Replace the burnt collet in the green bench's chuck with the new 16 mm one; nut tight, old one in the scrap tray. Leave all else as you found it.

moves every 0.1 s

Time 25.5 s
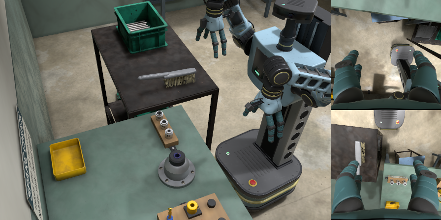C544 R544685527500600500545500411112t519434631i519566631m481566631r481434631e566667590 L578704439500600500455500589112t519566631i519434631m481434631r481566631e648677452

R501500502 L501499502
R501498502 L501497502
R501492502e500494499 L501492502e499493500
R500485501e499486499 L500485501e499485500
R500476501e499477499 L500476501e498477500
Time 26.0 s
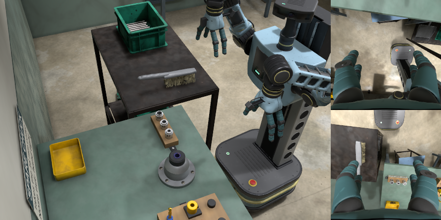C544 R544683527500600500545500411112t519434631i519566631m481566631r481434631e566666590 L578702440500600500455500589112t519566631i519434631m481434631r481566631e648676452

R501469501e500473497 L500469501e497472501
R501464502e506470494 L501464502e496469502
R501466502e505470495 L501465502e497470502
R501469502e503471497 L501468502e498471501
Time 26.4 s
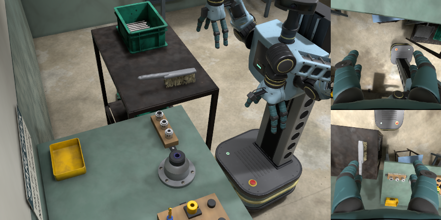C544 R544672527500600500545500411112t519434631i519566631m481566631r481434631e567656589 L578692439500600500455500589112t519566631i519434631m481434631r481566631e648666452

R500471502e500472499 L500470502e498472500
R500472502e498473500 L500472501e499472500
R500472502e497473500 L500472501e499472500
R501472502e498473500 L501472501e499471500
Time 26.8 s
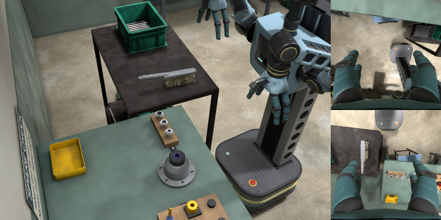C544 R544664527500600500545500411112t519434631i519566631m481566631r481434631e567647589 L578684439500600500455500589112t519566631i519434631m481434631r481566631e648657452

R501471502e500472498 L501470502e499471500
R501471502e500472499 L501470502e499471500
R500472501e498473499 L501471502e499472500
R500476501e495474502 L500475502e500473499
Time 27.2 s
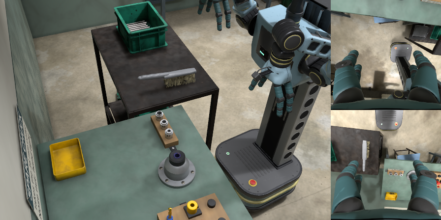C544 R544654527500600500545500411112t519434631i519566631m481566631r481434631e567638589 L578674439500600500455500589112t519566631i519434631m481434631r481566631e648648452

R500482502e494478504 L500482502e501478498
hold
hold
hold
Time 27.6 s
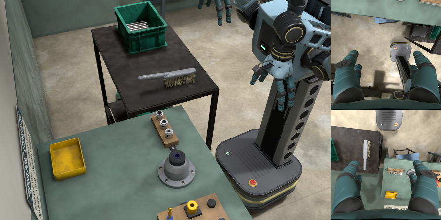C544 R543650527500600500545500411112t519434631i519566631m481566631r481434631e566632590 L578670440500600500455500589112t519566631i519434631m481434631r481566631e648643452

R501499501
hold
hold
hold
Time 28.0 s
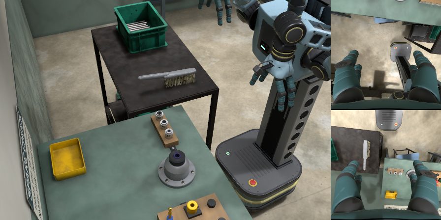C544 R544650527500600500545500411112t519434631i519566631m481566631r481434631e566632590 L578670440500600500455500589112t519566631i519434631m481434631r481566631e648643452

B501505501
B502517504
B503532507
B504543510
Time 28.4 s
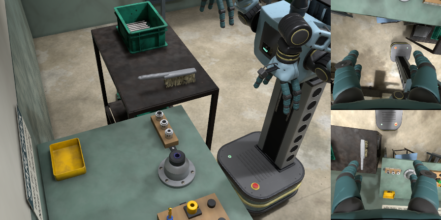C544 R546650520501600499546499411112t519434631i519566631m481566631r481434631e568632584 L582669433501600499454501589112t519566631i519434631m481434631r481566631e651642446

B505548511
B505546511
B504538508
B503523505
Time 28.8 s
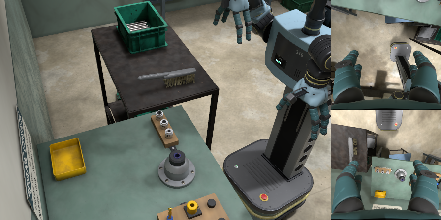C544 R555650497500600501549501413112t519434631i519566631m481566631r481434631e574632564 L593670411500600501452499587112t519566631i519434631m481434631r481566631e662643429

B502509502
B507503502
B516507503
B527513504
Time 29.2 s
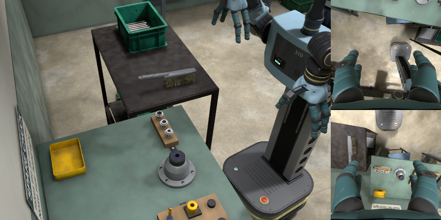C544 R553649497500600499549499413112t519434631i519566631m481566631r481434631e572632560 L591668411500600499451501587112t519566631i519434631m481434631r481566631e661642425

B536518506
B544522508
B550526509
B555528509
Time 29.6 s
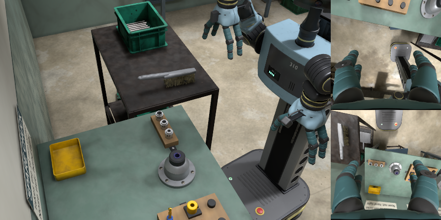C544 R542650474500600500551500414112t519434631i519566631m481566631r481434631e561633541 L582670389500600500449500586112t519566631i519434631m481434631r481566631e653643409

L501498503 B557528509
B557528509
B556528509
B553527509
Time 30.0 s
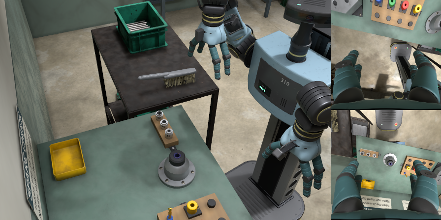C544 R529650450500600500553500415112t519434631i519566631m481566631r481434631e547632518 L571670366500600500447500585112t519566631i519434631m481434631r481566631e642643388

B548524509
B541521507
B534517506
B525512504
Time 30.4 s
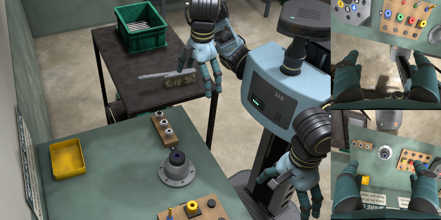C544 R520650432500600500555500416112t519434631i519566631m481566631r481434631e536632500 L565670349500600500445500584112t519566631i519434631m481434631r481566631e634642371

B514507503
hold
hold
hold
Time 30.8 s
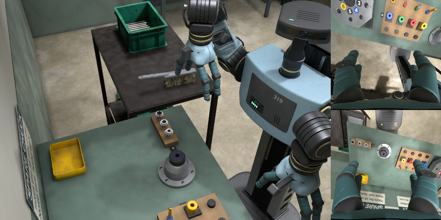C544 R520649431500600500555500417112t519434631i519566631m481566631r481434631e534632496 L565669348500600500445500583112t519566631i519434631m481434631r481566631e633642368

hold
hold
hold
hold
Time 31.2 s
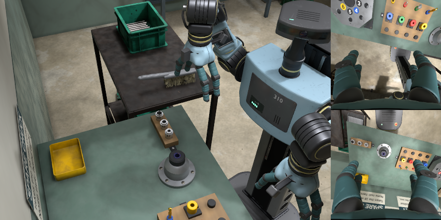C544 R519650430500600500555500417112t519434631i519566631m481566631r481434631e534632495 L564670347500600500445500583112t519566631i519434631m481434631r481566631e632643368

hold
hold
R499501501
R495504497498501502500
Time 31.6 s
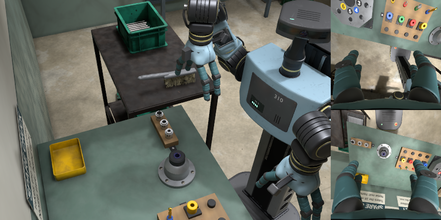C544 R519650430500600500555500417112t519434631i519566631m481566631r481434631e534632495 L564669347500600500445500583112t519566631i519434631m481434631r481566631e632643368

R490509492496503504500
R484514487493505506500e490504503
R478519481490507509500e486506504
R473524474486507512500e481509506
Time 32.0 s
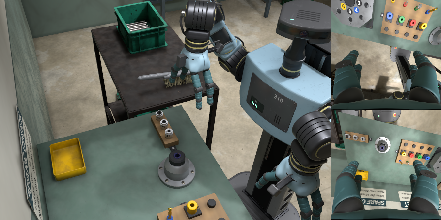C544 R514655425493600493550498414112t519434631i519566631m481566631r481434631e532633496 L564669347500600500445500583112t519566631i519434631m481434631r481566631e632643368

R468527466482507514500e479510509
R467527459476506516500e476512512 L500500501
R469524453471503517500e473515514
R475519449465499518500e471518517
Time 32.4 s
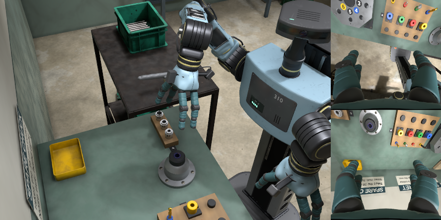C544 R503663411475592471547485413112t519434631i519566631m481566631r481434631e525637499 L564670347500600500445500583112t519566631i519434631m481434631r481566631e632642368

R487510445459494517500e469521520
R504499443453487515500e468524522
R526486447448480512500e468526525
R542470457444474509500e470527528
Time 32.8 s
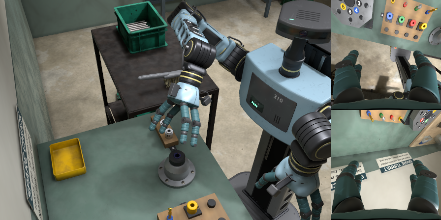C544 R503663392468561428562456435112t519434631i519566631m481566631r481434631e516643505 L564670347500600500445500583112t519566631i519434631m481434631r481566631e632643368

R547452473442473506500e476524531
R540440491444473502500e483518534
R530439508451472499500e490511535
R525453523463468497500e495507536
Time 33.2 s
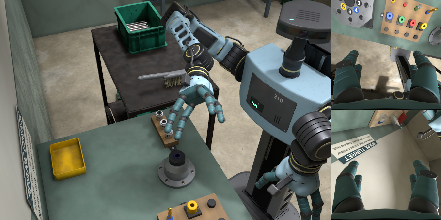C544 R515643387491508401575435488112t519434631i519566631m481566631r481434631e510649515 L564669347500600500445500583112t519566631i519434631m481434631r481566631e632643368

R527477534479464497500e499505536
R530508543497462498500e501505535
R527540550515463499500e502505534
R518569558532468500500e503506533
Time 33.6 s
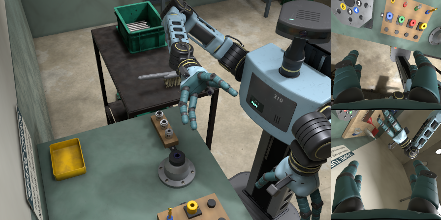C544 R524645399530502405571433521112t519434631i519566631m481566631r481434631e510651527 L564669347500600500445500583112t519566631i519434631m481434631r481566631e632643368

R503589565546477501500e504506531
R487602573556488502500e505507529
R470605580562499503500e505507526
R456600586563510505500e505507524
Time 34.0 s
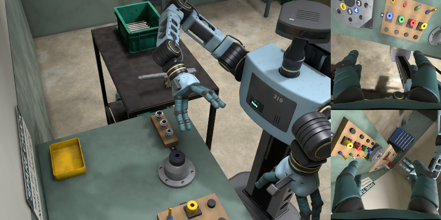C544 R521677422543551426569429491112t519434631i519566631m481566631r481434631e511653538 L564669347500600500445500583112t519566631i519434631m481434631r481566631e632643368

R447590590562518507500e504507521
R442576591559525509500e504507518
R443562589554529511500e504506515
R446547583547531513500e504505512
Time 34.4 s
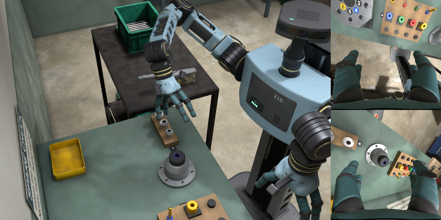C544 R506701448526587457565452442112t519434631i519566631m481566631r481434631e513657545 L564669347500600500445500583112t519566631i519434631m481434631r481566631e632643368

R452534575540530513500e503504510
R460523565533528513500e502504508
R468515553526523512500e502503506
R477508540519518510500e502501504
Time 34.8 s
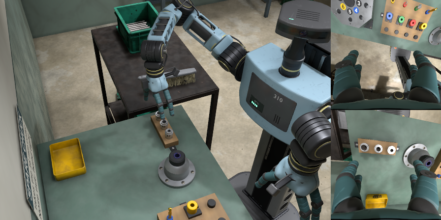C544 R491711472505600492544490411112t519434631i519566631m481566631r481434631e514659549 L564669347500600500445500583112t519566631i519434631m481434631r481566631e632643368

R486504526513512507500e501500501
R493501514e500499499
hold
hold
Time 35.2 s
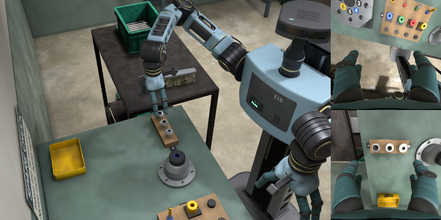C544 R488712477500600500537500407112t519434631i519566631m481566631r481434631e514659550 L564669347500600500445500583112t519566631i519434631m481434631r481566631e632643368

hold
R501500501
hold
hold
hold
R502499501
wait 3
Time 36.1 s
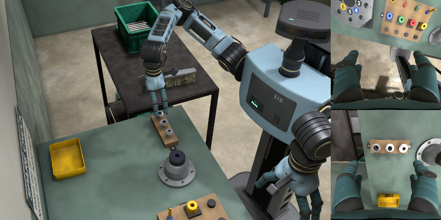C544 R488712478500600500537500407112t519434631i519566631m481566631r481434631e514659550 L564669347500600500445500583112t519566631i519434631m481434631r481566631e632643368

hold
Rt500512500i500488500m500488500r500512500 L496503507500506500500t500488500i500512500m500512500r500488500
Re498504500 L491507515500513500500e494507493
Rt500511500i500489500m500489500r500511500 L480516529500526500500t500489500i500511500m500511500r500489500e489513488
Rt500510499i500490499m500490499r500510499e496507501 L471524542500537500500t500489499i500510499m500510499r500490499e483513487
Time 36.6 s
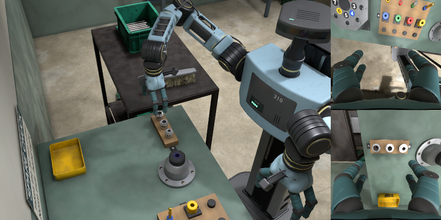C544 R488712478500600500537500407096t519445631i519556632m481556632r481444632e514660550 L562671350500600500452500588096t519555631i519444632m481444632r481556632e631644366

Rt500511500i500489500m500489500r500511500 L463531551500546500500t500489500i500511500m500511500r500489500e477509492
Rt500511500i500489500m500489500r500511500e496508501 L459535558500552500500t500489500i500511500m500511500r500489500e472505497
Rt500505500i500489500m500489500r500511500 L458538561501555501500t500495500i500512500m500512500r500488500e466504500
Rt500505500i500496500m500496500r500504500 L457539562501556501500t500495500i500504500m500504500r500496500e461504503
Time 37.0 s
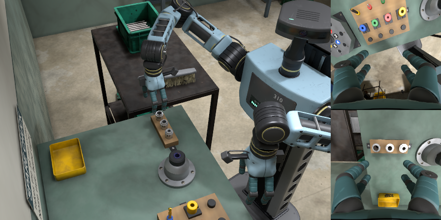C544 R488712478500600500537500407070t519457631i519543631m481543631r481457631e513662550 L549682368501600499507501600070t519542631i519457631m481457631r481543631e623646365

Rt500505500i500496500m500496500r500504500e496507500 L457539561501556501500t500496500i500504500m500504500r500496500e457505505
Rt500502500i500497500m500497500r500503500 L457539561501555500500t500497500i500503500m500503500r500497500e452507508
Rt500505499i500490499m500490499r500510499 L457539561501555500500t500494499i500510499m500510499r500490499e449509511
Rt500502500i500497500m500497500r500503500e497507500 L457540562501555500500t500498500i500503500m500503500r500497500e446512515
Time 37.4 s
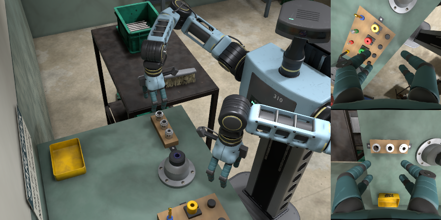C544 R488712478500600500537500407063t519461631i519540631m481540631r481460631e512664550 L537693385501600499557501582062t519539631i519461631m481461631r481539631e608648367

R501499501t500507499i500491499m500491499r500509499 L457540562502556501500t500499500i500500499m500500499r500500499e445515519
Rt500499500i500503500m500503500r500497500 L457540561502556501500t500502500i500497500m500497500r500503500e444518524
Rr500497500 L457540561501556501500t500501500
L458539560501555501500
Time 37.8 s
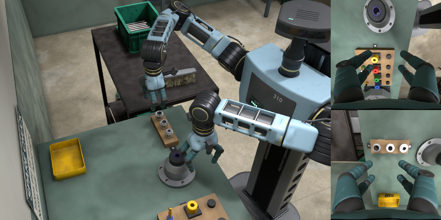C544 R488712478500600500537500407056t519464631i519536631m481536631r481464631e511665550 L521707407501600499596499528059t519538631i519462631m481462631r481537631e591653375

L460536557501551501500
L465532550501546501500
L473525539501536501500
L482518527500525501500
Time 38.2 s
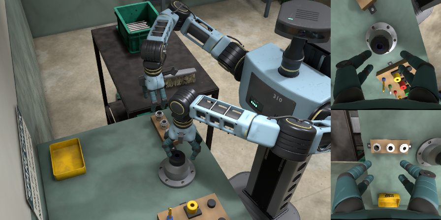C544 R488712478500600500537500407060t519462631i519538631m481538631r481462631e511665550 L510718424501600500597499476060t519538631i519462631m481462631r481538631e576661386

L491510515500514501500
hold
L500501502
hold
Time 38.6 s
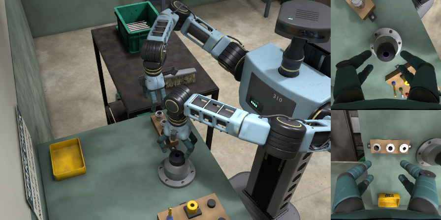C544 R488712478500600500537500407060t519462631i519538631m481538631r481462631e511665550 L507720428501600499593499464060t519538631i519462631m481462631r481538631e573663389

hold
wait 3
R502499499 L503499499
hold
hold
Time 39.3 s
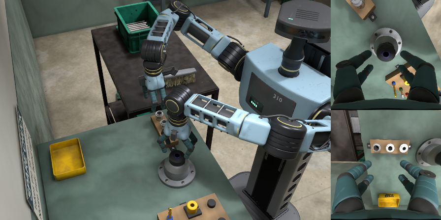C544 R488712478500600500537500407060t519462631i519538631m481538631r481462631e511665550 L507720427500600499593499464060t519538631i519462631m481462631r481538631e573663389

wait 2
L502503500500502501500t500497500i500504500m500504500r500496500
L502508500500504501500t500492499i500512499m500512499r500488499
L502517499501508501500t500496500i500506500m500506500r500494500
L502523499501510500500t500501500i500498500m500498500r500502500
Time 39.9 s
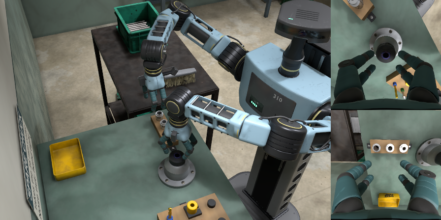C544 R488712478500600500537500407060t519462631i519538631m481538631r481462631e511665550 L507722427500600500592500461047t519532630i519469631m481469631r481531631e573664388

L501525499501511500500
L502523500500511500500t500495500i500505500m500505500r500495500e496517495
L501518500500508500500t500495500i500505500m500505500r500495500e495520495
L502512500500506501500t500495500e496521493
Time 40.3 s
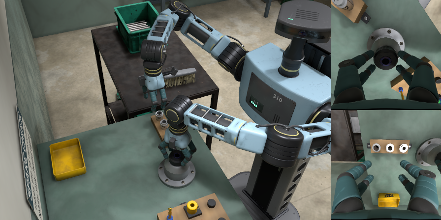C544 R488712478500600500537500407060t519462631i519538631m481538631r481462631e511665550 L507730427500600500587500450046t519531631i519469631m481469631r481531631e572669386

Lt500495500i500505500m500505500r500495500e496519495
L502503499500502500500t500500501i500500501m500505500r500495500
L501501500500501500500t500501500m500499500e498509499
L501501500t500491498i500515497m500514497r500487497
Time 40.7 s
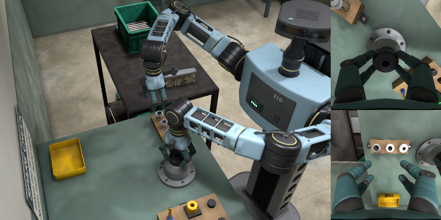C544 R488712478500600500537500407060t519462631i519538631m481538631r481462631e511665550 L507732427500600500585500448045t519530631i519469632m481471631r481528631e571673385

Lt500480494i500531489m500529490r500472490
Lt500472490i500541481m500540482r500461481
Lt500474490i500539481r500461481
Lm500537482
L502499500500491500500
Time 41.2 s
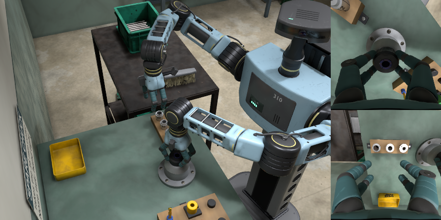C544 R488712478500600500537500407060t519462631i519538631m481538631r481462631e511665550 L507732427500600500585501448038t520526630i519473631m481474631r481526631e571674384

L502499500500474500500t499481494i500531487m500529488r500469487
L502499500500455500500t499482495i500530489m500528489r500471489
L502499500500439500500t499480493i500533486m500532486r500467485
L501499500501430500500t499477492i500537483m500536483r500464483
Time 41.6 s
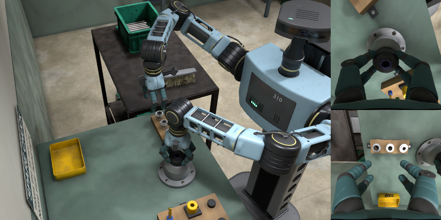C544 R488712478500600500537500407060t519462631i519538631m481538631r481462631e511665550 L507732427500600500599500483038t519527630i519473631m481474631r481526631e571673385

L501499500501426500500t499476491i500538482m500537482r500462481
L501499500501424500500t499478493i500535485m500534485r500465484e501491504
L501499500501424500500t499476491i500538482m500537482r500462482
L501499500500424500500r500462481
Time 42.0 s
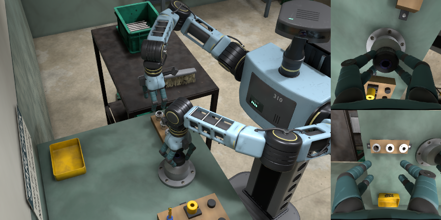C544 R488712478500600500537500407060t519462631i519538631m481538631r481462631e511665550 L508732427500600500579500561038t519527630i519473631m481474631r481526631e572670386

L501499499500424500500
L501498499500424500500r500463482
L501498499501424500500e502487506
L501498499501425501500
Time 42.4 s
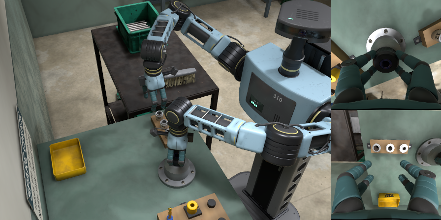C544 R488712478500600500537500407060t519462631i519538631m481538631r481462631e511665550 L508732428500600500508500600038t519527630i519473631m481474631r481526631e572667387

L501498499500425501500
L501498499500425500500
L501498499500424500500
L501498499501424500500
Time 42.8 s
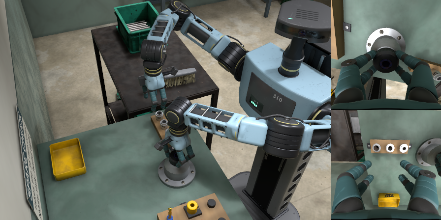C544 R488712478500600500537500407060t519462631i519538631m481538631r481462631e511665550 L508732428500600500432500573038t519527630i519473631m481474631r481526631e573663389

L501498498500424501500
L501498498500424501500e502486511
L501498498500424500500
L501498498500425500500
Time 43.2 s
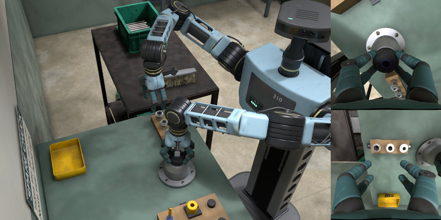C544 R488712478500600500537500407060t519462631i519538631m481538631r481462631e511665550 L507731428500600500400500498037t519526630i519473631m481474631r481526631e574659392

L501498498500425500500
L502498498500425500500
L502498499500424500500i501538482m501537482r501462481e503486517
L502498499500424500500e502490513
